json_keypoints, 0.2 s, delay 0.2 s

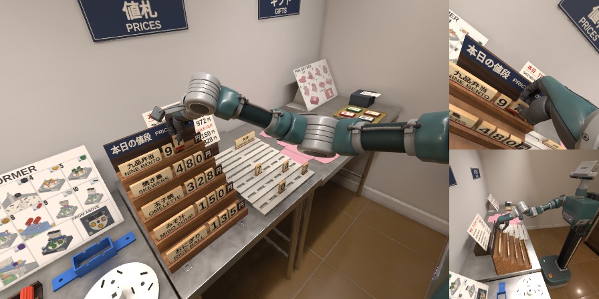R 692 75 225, 29 1 -96, 96 1 29, 3, tips 15 38 123, 23 56 125, 5 56 124, -10 43 56, -22 42 51. Base. Camera 152 292 519, 68 -49 -54, -63 -77 -9
{"arm": {"points": [656.4, 74.3, 340.1, 680.4, 75.0, 221.9, 702.8, 75.2, 228.8], "thumb": [15.2, 37.6, 123.4], "index": [23.1, 55.9, 124.9], "middle": [5.5, 56.3, 124.5], "ring": [-10.0, 43.2, 55.5], "little": [-21.9, 41.8, 50.7]}, "base": [0.0, 0.0, 0.000]}

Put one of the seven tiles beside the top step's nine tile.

{"arm": {"points": [660.8, 74.9, 335.5, 685.1, 76.9, 217.5, 704.3, 77.3, 223.2], "thumb": [17.3, 51.6, 118.3], "index": [21.7, 48.0, 122.0], "middle": [5.3, 50.7, 122.1], "ring": [-10.1, 43.5, 55.3], "little": [-21.5, 41.8, 50.7]}}
